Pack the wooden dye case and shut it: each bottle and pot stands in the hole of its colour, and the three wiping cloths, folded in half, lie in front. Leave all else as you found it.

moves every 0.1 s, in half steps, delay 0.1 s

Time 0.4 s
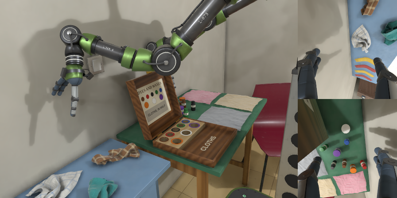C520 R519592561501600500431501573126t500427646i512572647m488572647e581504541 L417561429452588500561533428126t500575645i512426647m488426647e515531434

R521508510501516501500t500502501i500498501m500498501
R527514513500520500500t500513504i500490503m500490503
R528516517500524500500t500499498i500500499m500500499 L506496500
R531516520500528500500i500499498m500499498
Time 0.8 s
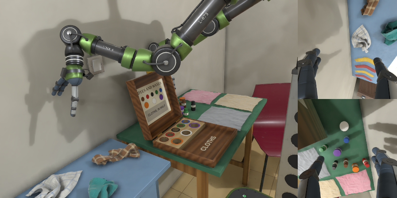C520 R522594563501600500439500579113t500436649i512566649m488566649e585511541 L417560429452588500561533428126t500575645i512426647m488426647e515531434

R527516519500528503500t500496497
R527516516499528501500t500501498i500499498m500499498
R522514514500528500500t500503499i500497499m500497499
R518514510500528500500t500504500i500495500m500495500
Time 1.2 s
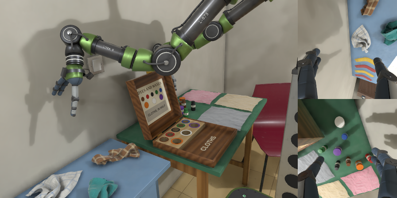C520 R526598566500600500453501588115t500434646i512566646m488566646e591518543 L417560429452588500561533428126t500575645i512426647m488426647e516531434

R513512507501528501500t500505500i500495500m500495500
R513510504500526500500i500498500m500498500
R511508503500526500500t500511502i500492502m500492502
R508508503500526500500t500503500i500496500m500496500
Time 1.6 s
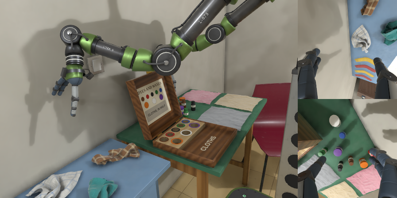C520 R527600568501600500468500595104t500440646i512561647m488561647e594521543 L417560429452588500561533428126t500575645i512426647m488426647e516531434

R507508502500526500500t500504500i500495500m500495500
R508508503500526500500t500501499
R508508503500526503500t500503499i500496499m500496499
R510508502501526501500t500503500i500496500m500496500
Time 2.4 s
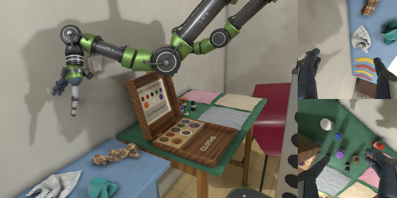C520 R529603568501600500499500600084t500449646i512550647m488550647e601528542 L417560429452588500561533428126t500575645i512426647m488426647e516531434

R504506499500528500500t500505500i500495500m500495500
R504506499500528500500t500505500i500495500m500495500
R501504499501530501500t500505500i500495500m500495500
R503506497501530501500t500505500i500495500m500495500
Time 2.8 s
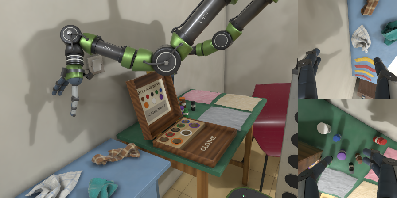C520 R528605568500600500516500599073t500454646i512544647m488544647e603531541 L417560429452588500561533428126t500575645i512426647m488426647e516531434

R503506497501530501500t500505500i500495500m500495500
R503506497500530500500t500505500i500495500m500495500
R503506497500530500500t500505500i500495500m500495500
R503506497500530500500t500505500i500495500m500495500
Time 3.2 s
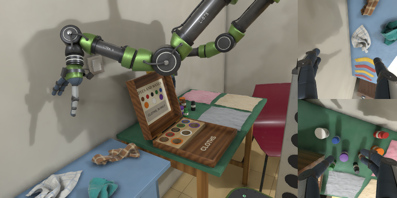C520 R528606568501600500533500594062t500460646i512539647m488539647e607534539 L417560429452588500561533428126t500575645i512426647m488426647e516531434

R503506497500530500500t500505500i500495500m500495500
R501506496499530501500t500505500i500495500m500495500
R500504497500528503500t500505500i500495500m500495500
R503506497501528501500t500505500i500495500m500495500
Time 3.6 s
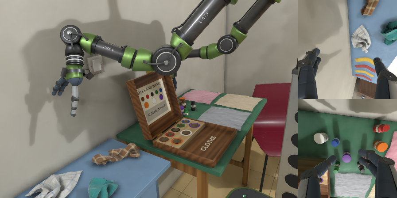C520 R528607567500600500550500587051t500465646i512533647m488533647e609537537 L417560429452588500561533428126t500575645i512426647m488426647e516531434

R503504497500524500500t500503500i500498500m500498500
R503504497500520500500t500510498i500492499m500492499
R501502499500514500500t500503500i500497500m500497500
R501502499500510500500t500510497i500492498m500492498
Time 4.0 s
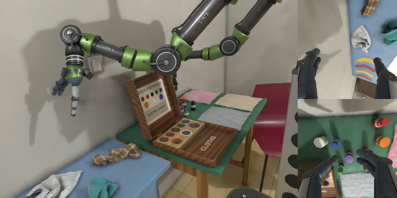C520 R528608567501600500561500579037t500473645i512527646m488527646e611538536 L417560429452588500561533428126t500575645i512426647m488426647e515531434

Rt500498500i500501500m500501500
Rt500498501
Ri500503501m500503501
hold
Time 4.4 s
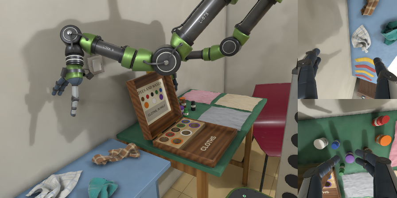C520 R528608567501600500562500578040t500471646i512528646m488528646e612539536 L417560429452588500561533428126t500575645i512426647m488426647e515531434

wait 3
R506496500
hold
hold
R506498500
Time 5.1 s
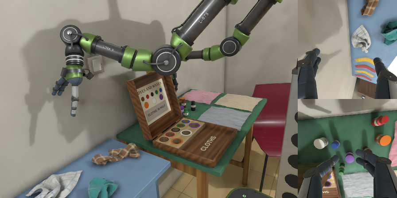C520 R528608567501600500562500579040t500471646i512528646m488528646e612539536 L417560429452588500561533428126t500575645i512426647m488426647e515531434

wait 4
L503500500
R503496500e499508501 L503506500e497506500
Re500516500 L503514500e497514500
Re500526500 L503520500e497522500
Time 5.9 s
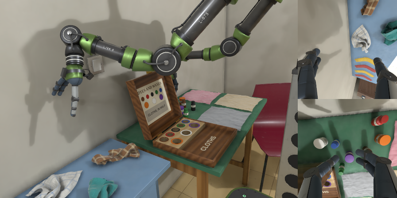C520 R528608567501600500562500578040t500471646i512528646m488528646e612540535 L417561429452588500561533428126t500575645i512426647m488426647e515532434

Re500530500 L503526500e497526500
Re500536500 L503532500e499532501
Re500540500 L504538499e499538501
Re500544500 L504542499e499544501
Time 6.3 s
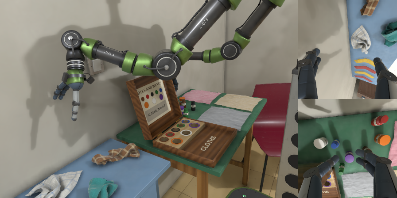C520 R528608567500600500562500578040t500471646i512528646m488528646e613546535 L417566429452588500561533428126t500575645i512426647m488426647e515538434

Re499548501 L504544499e499546501
Re497550503 L503548500e499550501
Re496550501 L503550500e499552501
Re494550503 L503552500e499552501
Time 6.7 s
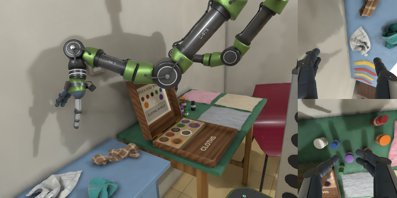C520 R528608567500600500562500578040t500471646i512528646m488528646e613555535 L417575428452588500561533428126t500575645i512426647m488426647e515547434

Re494548503 L503552500e499552501
Re493548504 L503550500e499552501
Re493546504 L503548500e497550503
Re491542506 L503546500e499548501
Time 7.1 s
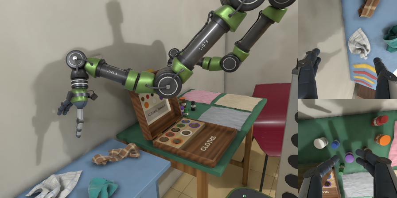C520 R528608567500600500562500578040t500471646i512528646m488528646e612564535 L417584429452588500561533428126t500575645i512426647m488426647e515556434

Re491538506 L503542500e499542501
Re493532504 L503536500e496538501
R503500500e493528504 L504532501e499532501
Re493522504 L503524500e499526501
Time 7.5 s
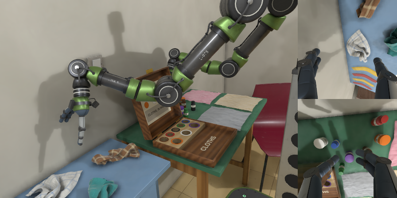C520 R528608567500600500562500578040t500471646i512528646m488528646e611570536 L417592429452588500561533428126t500575645i512426647m488426647e515563434

L503518500e499518501
L503512500e499512501
hold
hold
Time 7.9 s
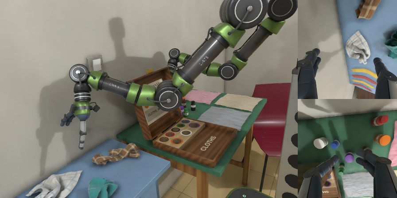C520 R528608567500600500562500578040t500471646i512528646m488528646e611573536 L417595429452588500561533428126t500575645i512426647m488426647e515566435

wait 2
R500502497
R499504496i500499500m500499500
R494508491
R489512489t500501500
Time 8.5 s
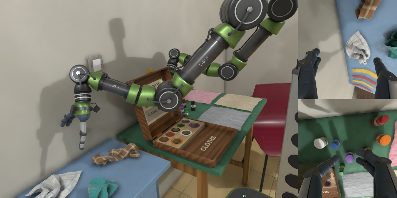C520 R528608567501600500562500578040t500471646i512528646m488528646e610573536 L417595429452588500561533428126t500575645i512426647m488426647e515566435

R483520483i500499500m500499500
R478524480501502501500i500500501m500500501
R475530477t500505499i500497500m500497500
R473530476t500502500i500498500m500498500
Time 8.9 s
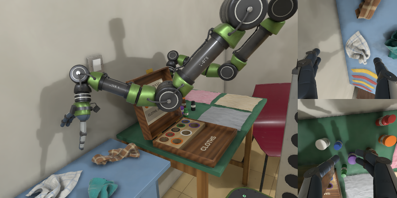C520 R525612564501600500562500578038t500472646i512527647m488527647e609572535 L417595429452588500561533428126t500575645i512426647m488426647e515566435

R475532477t500506499i500495499m500495499
R476530478t500499500i500499500m500499500
R482530484500500503500t500499500
R486526486
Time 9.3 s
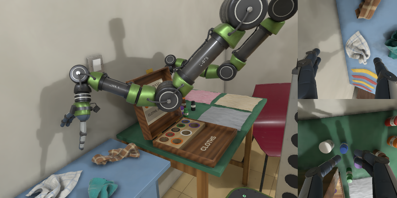C520 R520618560501600500563500578031t500476645i512524646m488524646e607572533 L417595429452588500561533428126t500575645i512426647m488426647e515566435

R493522490
R497516494
R501512499
R503508500
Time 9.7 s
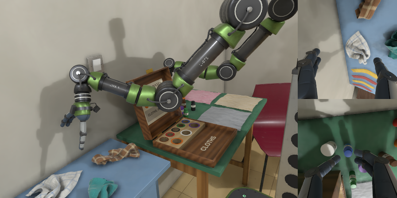C520 R518621559500600500563500578033t500474645i512525647m488524647e607572533 L417595429452588500561533428126t500575645i512426647m488426647e515566435

hold
hold
hold
R503500500
R503504500
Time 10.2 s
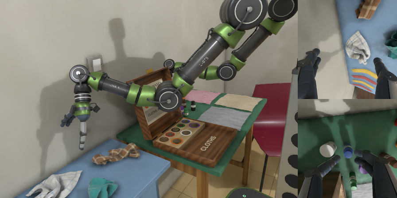C520 R518622559499600500563500578033t500474645i512525647m488525647e607572533 L417595429452588500561533428126t500575645i512426647m488426647e515566435

R503510500
R504516501
R504518501
R504520501499500499500
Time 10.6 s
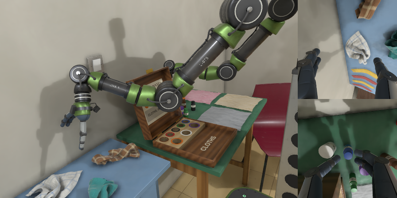C520 R518625559500600500563500578033t500474645i512525647m488525647e607572533 L417595429452588500561533428126t500575645i512426647m488426647e515566435

R503514500
R503510500
hold
hold
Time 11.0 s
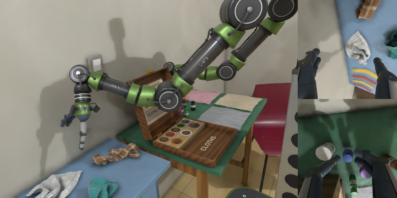C520 R518627559500600500563500578033t500474645i512525647m488525647e607571533 L417595429452588500561533428126t500575645i512426647m488426647e515566435

hold
Rt500505500i500495500m500495500
hold
Ri500495500m500495500
Rt500505500i500495500m500495500
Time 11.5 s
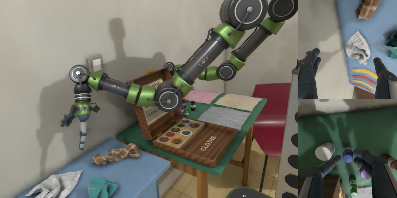C520 R518627559500600500563500578026t500478645i512521647m488521647e607571533 L417595429452588500561533428126t500575645i512426647m488426647e515566435

Rt500505500i500495500m500495500
Ri500495500m500495500
Rt500505500i500495500m500495500
Rt500499500i500499500m500495500
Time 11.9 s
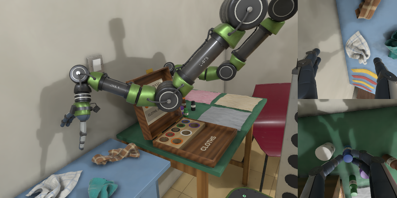C520 R518627559500600500563500578017t500482646i512516647m488516647e607571533 L417595429452588500561533428126t500575645i512426647m488426647e515566435

Rt500501499i500498499m500499499
Rt500505498i500495498m500496498
Rt500510496i500493497m500495497
Rt500509497i500494498m500495498
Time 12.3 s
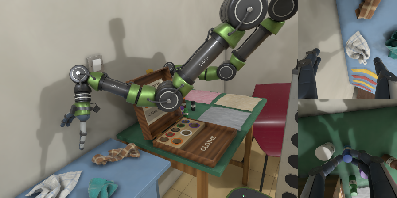C520 R518627559500600500563500578015t500482645i512515647m488514646e607571533 L417595429452588500561533428126t500575645i512426647m488426647e515566435

hold
Ri500494498m500495498
Rm500494498
Ri500493498
hold
Rt500508497
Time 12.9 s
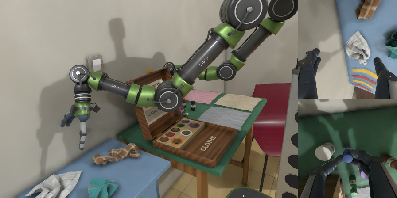C520 R518627559500600500563500578014t500484645i512515647m488514646e607571533 L417595429452588500561533428126t500575645i512426647m488426647e515566435

hold
hold
R501496499t500509497i500492497m500493498
R501492499
